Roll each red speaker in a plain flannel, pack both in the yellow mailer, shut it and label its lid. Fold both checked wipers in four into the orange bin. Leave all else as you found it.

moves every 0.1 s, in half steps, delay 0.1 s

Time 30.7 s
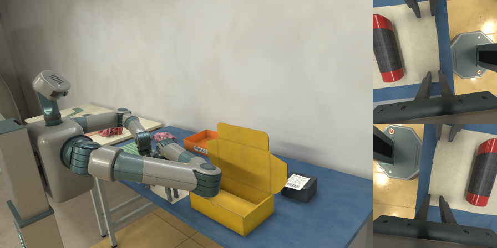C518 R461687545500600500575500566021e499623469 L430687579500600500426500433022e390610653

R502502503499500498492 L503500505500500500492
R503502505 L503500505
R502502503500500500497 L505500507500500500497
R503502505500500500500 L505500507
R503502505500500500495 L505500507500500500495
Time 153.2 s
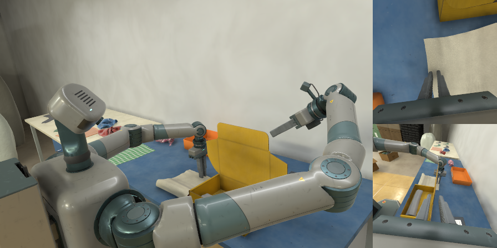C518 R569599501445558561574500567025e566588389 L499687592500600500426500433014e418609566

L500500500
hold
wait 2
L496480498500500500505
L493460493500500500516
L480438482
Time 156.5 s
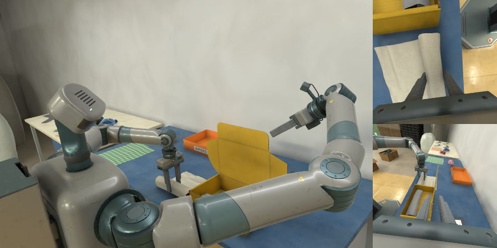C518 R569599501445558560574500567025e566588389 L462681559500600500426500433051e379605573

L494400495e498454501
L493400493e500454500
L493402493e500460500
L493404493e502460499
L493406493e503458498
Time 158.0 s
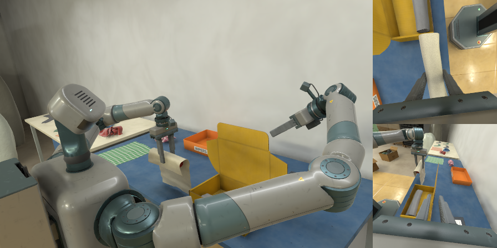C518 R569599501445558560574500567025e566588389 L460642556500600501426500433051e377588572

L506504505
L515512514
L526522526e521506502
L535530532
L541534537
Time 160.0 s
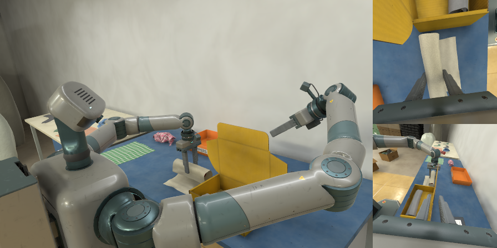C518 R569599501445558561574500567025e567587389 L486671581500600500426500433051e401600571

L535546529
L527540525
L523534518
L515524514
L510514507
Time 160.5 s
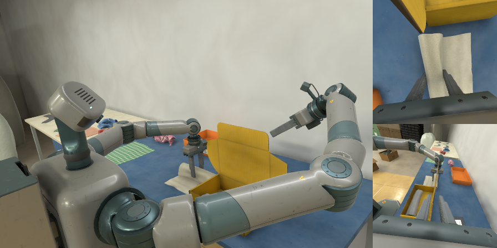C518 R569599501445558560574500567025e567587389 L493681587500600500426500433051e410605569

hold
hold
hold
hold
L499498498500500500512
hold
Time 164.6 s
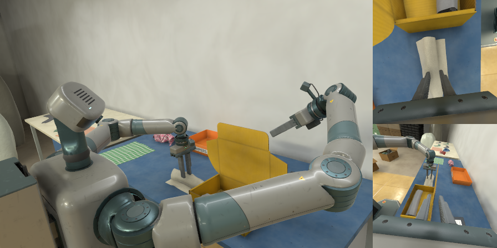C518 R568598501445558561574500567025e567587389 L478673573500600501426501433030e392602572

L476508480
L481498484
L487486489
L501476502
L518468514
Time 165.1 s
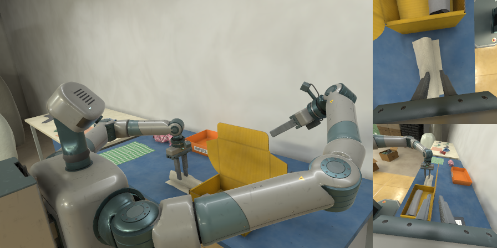C518 R569599501445558560574500567025e566587389 L474673569500600501426501433033e388602573

L536472531
L548482540e554490493
L539490534
hold
L507498507
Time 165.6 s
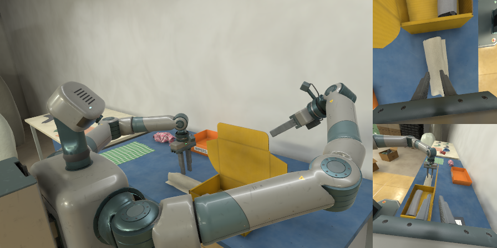C518 R569598501445558561574500567025e567587389 L480669575500600500426500433033e395600572

hold
hold
L499498498
hold
hold
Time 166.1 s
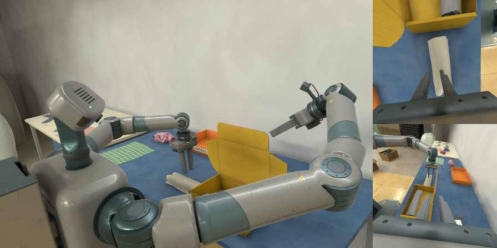C518 R569598501445558561574500567025e567587389 L481669576500600500426500433033e396599572

hold
hold
hold
hold
hold
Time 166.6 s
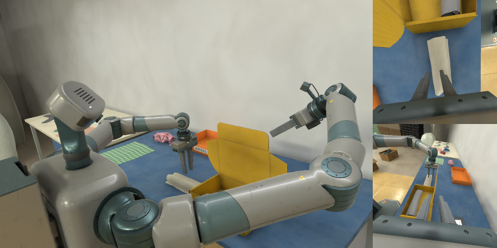C518 R569599501445558561574500567025e567587389 L481669576500600500426500433033e396599572

hold
hold
hold
L509502509
L520508518
L526520523
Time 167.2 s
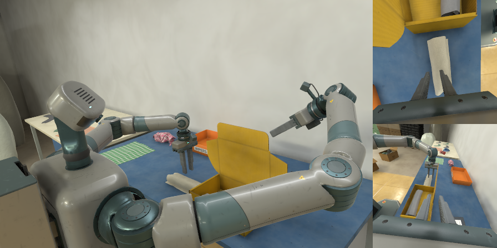C518 R569599501445558561574500567025e567587389 L481669576500600500426500433033e396599572

L525530521
L515534514
L506530505
L494516495
L482502486
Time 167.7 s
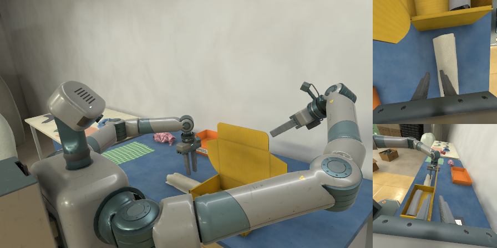C518 R569599501445558560574500567025e567587389 L485674580500600500426500433033e400602571

L475494479
L473494475
L471496474
L469498473
L469498473
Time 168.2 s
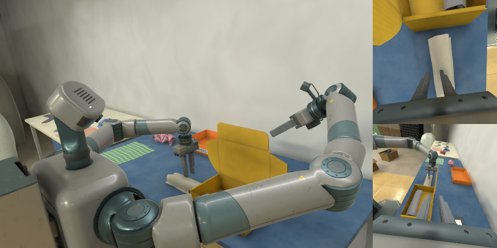C518 R569598501445558561574500567025e567587389 L481675577500600500426500433033e396603572

L469498473e478496503
L469498473
L468500472
L469500473
L470500475
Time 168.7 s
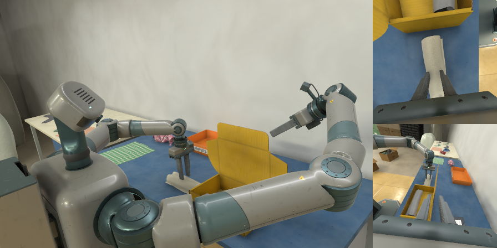C518 R569599501445558560574500567025e567587389 L476675571500600500426500433033e390602572

L471502474
L473502475
L471502474
L471498474
L469500473
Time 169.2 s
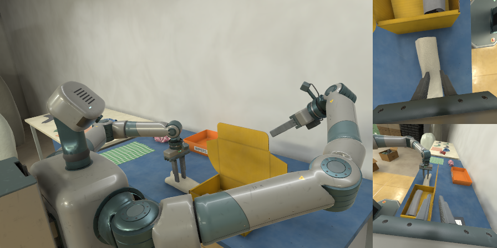C518 R569598501445558561574500567025e567587389 L470675567501600501426501433033e385602573

L469500473
L469502473
L469502473
L468502472
L469502473
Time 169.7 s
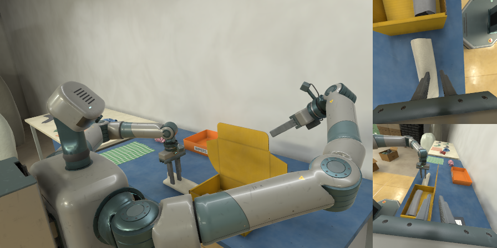C518 R568599501445558561574500567025e567587389 L465674561501600501426501433033e380602573

L471500474
L474498477e486492500
L475496479e486492500
L476496480
L481486484
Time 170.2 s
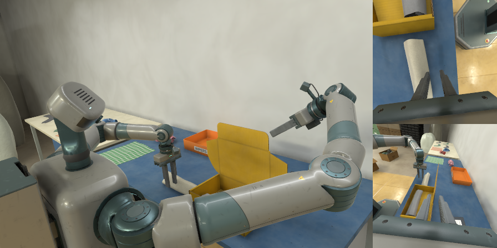C518 R568599501445558560574500567025e566587389 L459675557500600500426500433033e376602573

L487476489500500500517
L499468498
L509466506500500500534
L518474514
L523480518
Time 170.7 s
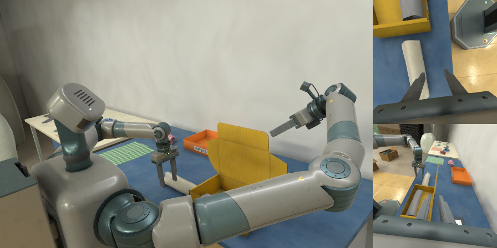C518 R568598501445558561574500567025e566588389 L458671555500600500426500433071e374600573

L518488514
hold
hold
hold
hold
L511500509500500500489
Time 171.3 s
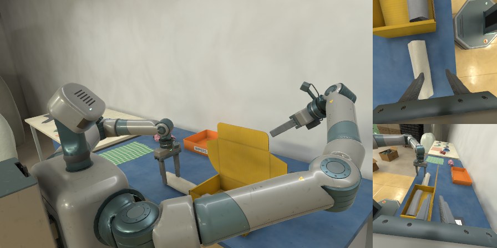C518 R568599501445558560574500567025e566588389 L461668558500600500426500433071e377599573

L524500520500500500474
L540498535
L551498545500500500490
L563500554
L564504555
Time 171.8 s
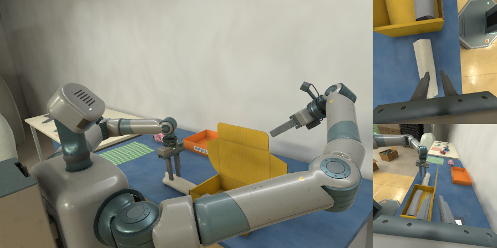C518 R569599501445558561574500567025e566588389 L466668563500600500426500433034e381600573

L556512548
L541520537e544506496
L524528520
L509530509502500499497
L493524493
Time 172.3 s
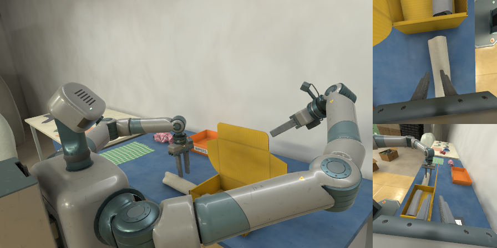C518 R569598501445558561574500567025e566587389 L476671572500600499426499433034e391601572

L482512486
L475510479
L470510475
L470510475
L469508473
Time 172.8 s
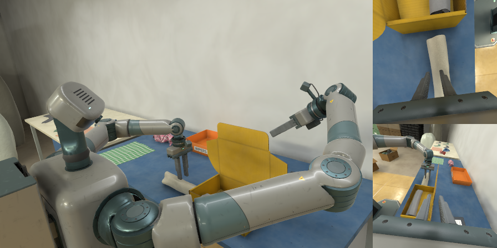C518 R568598501445558561574500567025e566587389 L474673569500600500426500433032e389602573

L469502473
L469500473
L470502475
L471502474
L473500475
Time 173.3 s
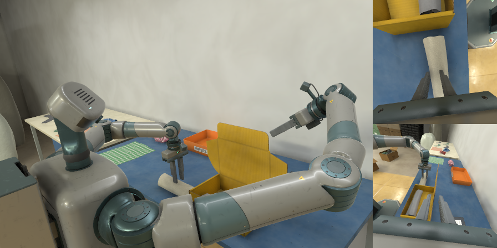C518 R568598501445558561574500567025e567587389 L468675565500600500426500433031e383603573

L471496474
L470494475
L469498473
L470498475
L470500475e483494500
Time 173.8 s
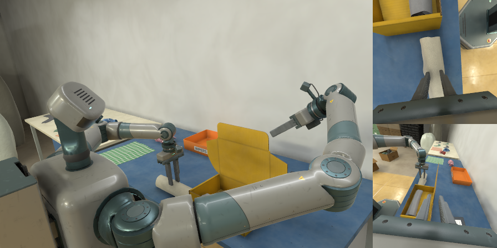C518 R569599501445558560574500567025e567587389 L463674560500600500426501433032e378603573

L473500475
L473500475
L475502479
L479500481
L481492484
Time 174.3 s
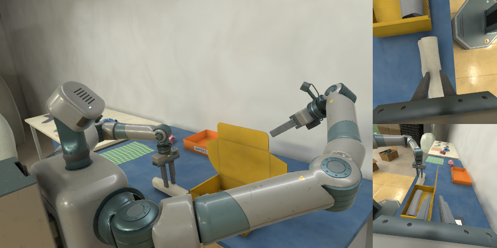C518 R569599501445558561574500567025e567587389 L458674555501600501426501433032e374602573

L484484487498500501518
L494474495
L505468504500500500533
L518470514
L527478520
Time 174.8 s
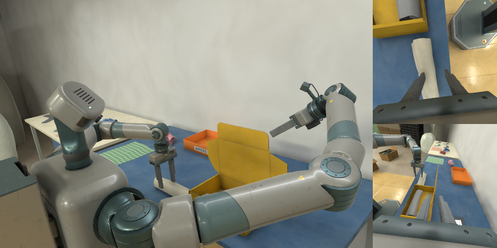C518 R568599501445558560574500567025e567587389 L456671553500600500426500433072e372600572

L523488518
hold
hold
L500496500500500500500
hold
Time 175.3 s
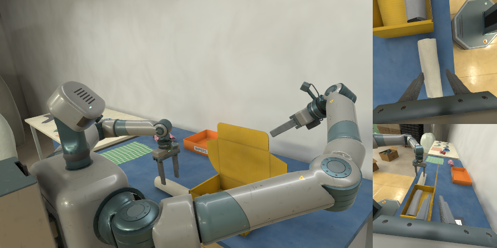C518 R569599501445558560574500567025e567587389 L459669556500600500426500433072e375600573

L499498498
hold
hold
hold
hold
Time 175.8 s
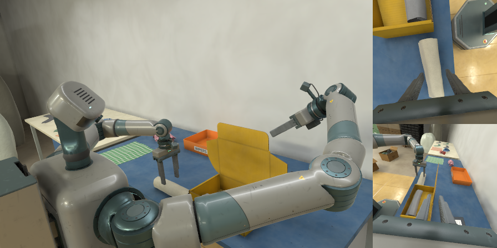C518 R569599501445558561574500567025e567587389 L459668557500600500426500433072e375599573

hold
hold
hold
hold
hold
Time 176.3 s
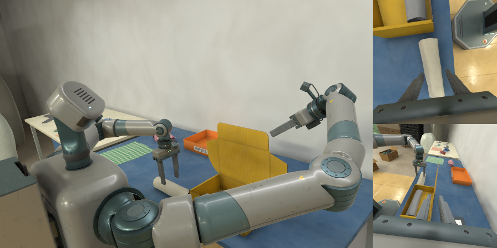C518 R569599501445558560574500567025e567587389 L459668556500600500426500433072e375599573

hold
L503508500500500500512
L507522503500500500517
L510540503
L507552503
L506560501
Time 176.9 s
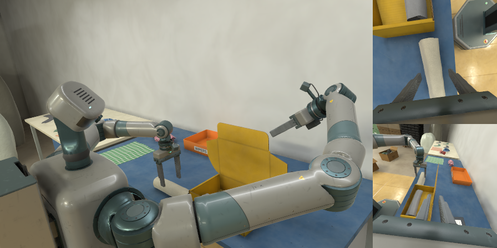C518 R568599501445558561574500567025e567587389 L460671557500600500426500433089e376601573

L502562499
L500552500
L499540498500500500483
hold
L498510497500500500469
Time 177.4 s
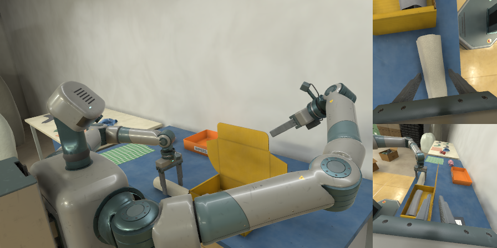C518 R569599501445558560574500567025e567587389 L461683557500600500426500433087e377606572

L498502497
L495500496502500499490
L495498496502500499490
L495498496500500500490
L495498496500500500490
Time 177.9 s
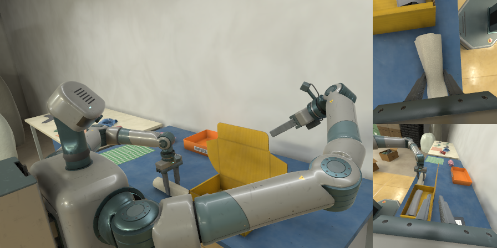C518 R569599501445558561574500567025e567587389 L460684557500600500426500433052e377607572

L498498497500500500490
hold
L499498498
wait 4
L499480498e506488501
L499460498e504474502
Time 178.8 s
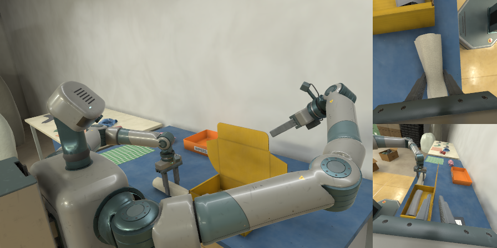C518 R569599501445558560574500567025e567587389 L460684557500600500426500433051e377607572

L502432499e508468501
L505412497e507460503
L513398494
L521394488
L533398481
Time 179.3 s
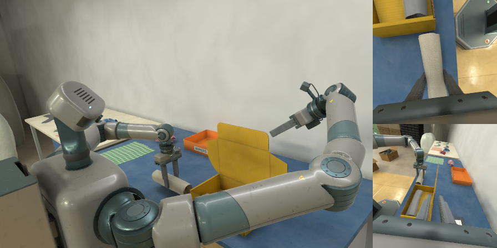C518 R568599501445558560574500567025e567587389 L461672557500600500426500433051e377601573

L545408473
L554428466
L564448462502500499500
L569466456503500498500
L577476450e590486488
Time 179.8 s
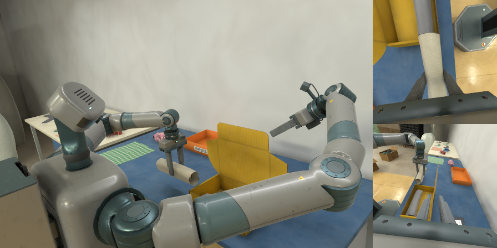C518 R569599501445558560574500567025e566587389 L470656552500600500426500433051e388594573

L584480445504500495500e596488483
L589484442e598484479
L592488439503500493500
L592490439504500495500
L589494439504500495500
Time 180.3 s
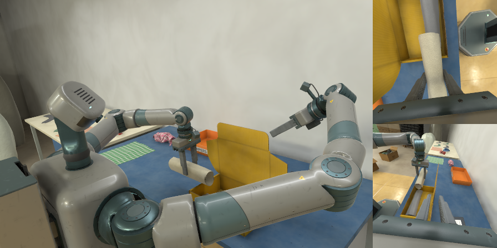C518 R569599501445558560574500567025e567587389 L487652542502600502426503433051e406591570

L588494440504500495500
L588496440503500493500
L588498440504500492500
L588500440
L586500441505500494500e590500451
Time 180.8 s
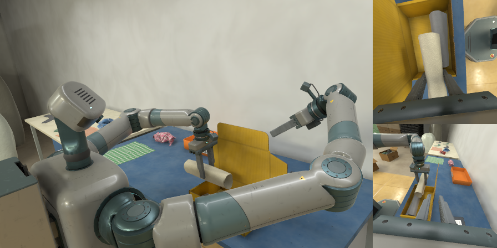C518 R569599501445558561574500567025e567587389 L506652531505600505426507433051e425590563

L584502445e586498449
L579504449505500494500e577496450
L569514459504500492500
L557524467504500492500
L544532476504500492500
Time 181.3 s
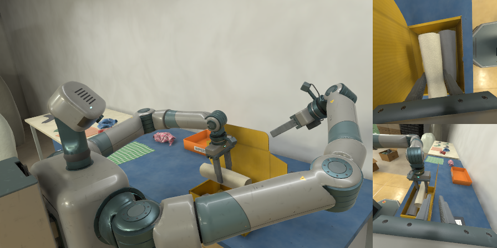C518 R569599501445558561574500567025e567587389 L523653520508599508427512433051e442590554

L532532482504500495500
L517522490
hold
hold
hold
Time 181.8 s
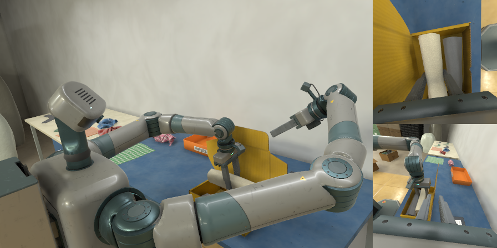C518 R569599501445557561574500567025e567587389 L530659517511599511427515433051e447593550

hold
hold
hold
L496496501
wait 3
L498508501
L498520501
L500538503
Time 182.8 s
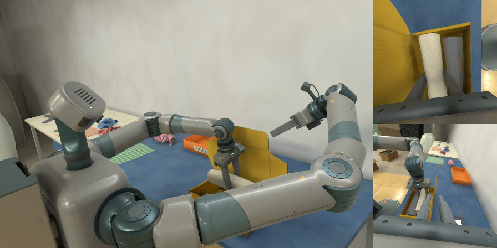C518 R569599501445557561574500567025e567587389 L530660517511599511427516433051e447593550

L501548504
L502556506
L502558506
L502560506
L502560506
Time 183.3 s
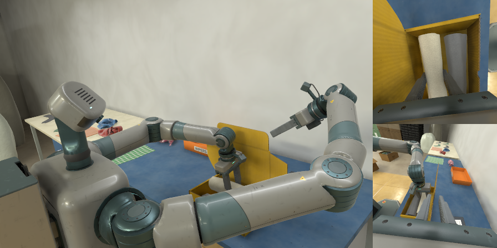C518 R569599501445558561574500567025e567587389 L531671518511599510427515433051e447599550

L503554505e505532494
L505548507e505526494
L506536505
L505528507
L502516503
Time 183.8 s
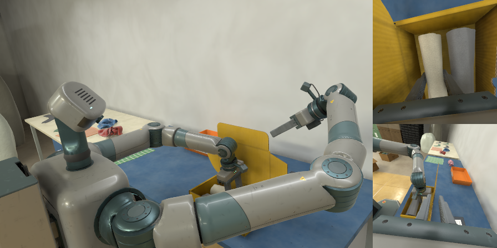C518 R569599501445558561574500567025e567587389 L532681520511599511427515433051e448605550

hold
L498498501
hold
hold
L497498500500500500513
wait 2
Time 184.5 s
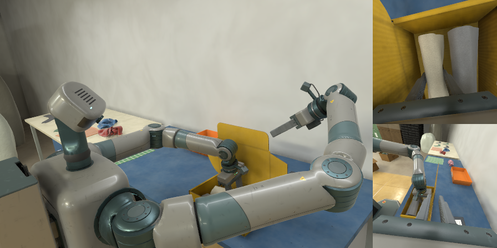C518 R569599501445557561574500567025e567587389 L532683520511599511427515433059e448607549

L497498500
hold
hold
hold
hold
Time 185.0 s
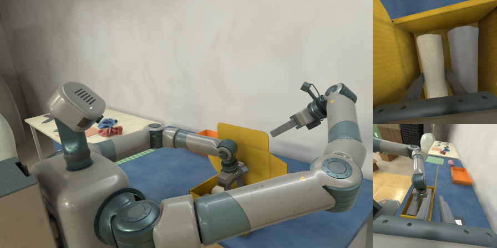C518 R569599501445557561574500567025e567587389 L532683520511599511427515433064e448607549

hold
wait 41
L497494500
L496482498
L493464497
L492444496
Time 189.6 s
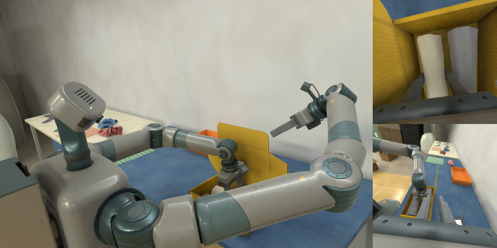C518 R569599501445557561574500567025e567587389 L532682520511599511427515433064e448606549

L488430494
L482422496
L477418499500500500497
Re499504508 L469420505498500501500e483454514
L464424508496500505493
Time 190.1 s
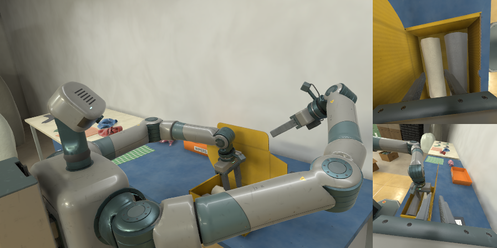C518 R569599501445557561574500567025e567587389 L530668519511599511427516433061e447599551

L459432512495500506500
L459442515493500507496
L463456517493500507500
L470466516
L480478509
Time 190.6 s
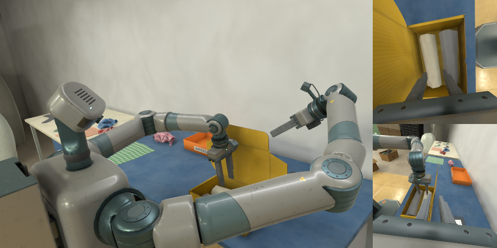C518 R569599501445557561574500567025e567587389 L523656521508599507426510433050e442592554

hold
hold
hold
R496500501 L497498502498500501497
R492504506 L487490509496500498500
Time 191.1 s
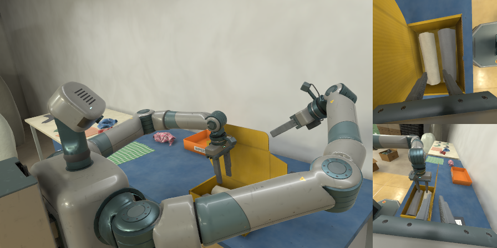C518 R569599501445557561574500567025e567587389 L521654522507600506426509433049e440591555

R485510513 L473480521489500495497
R476518522 L457468536484500492500
R469524529 L444458549477500489496
R466528534 L437454557476502487500e398506553
R467528533 L436452562474502487497e391506550
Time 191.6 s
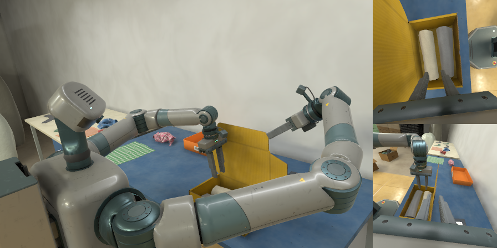C518 R566602504445558560574500567025e567589390 L515650528511599497427506432040e431591561

R469528532 L438452564474502484500
R473524527 L440452567474500484496
R477520523 L441454569473500483500
R481514518500500500489 L442456573473502483500
L446456575473502483500
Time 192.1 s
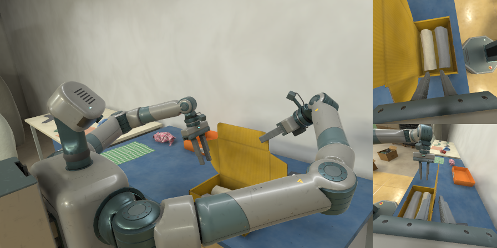C518 R560607510445558560574500567023e566592393 L502640541522595480427502432033e408593569

R493504505500500500495 L451456576474502481495
L459456581474500481500
L469458584476500480500e447514508
L488460587476500480500e472510505
R498498497502500499500 L508464587476500480500
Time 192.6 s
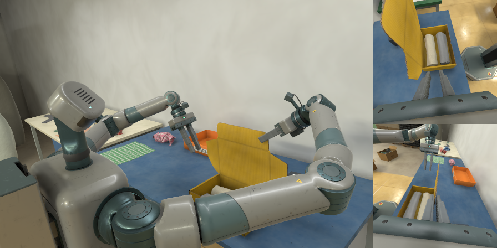C518 R559608511445558560574500567008e566593394 L494632557534586463426500433028e390597573

R497498495505500497500 L531474574481500484500
R495498493509500491500 L546484561486500488497
R493498493516500484500 L550492543491500491500
R490498490521500478500 L544494530495500493500
R489500488525500473500 L529496516
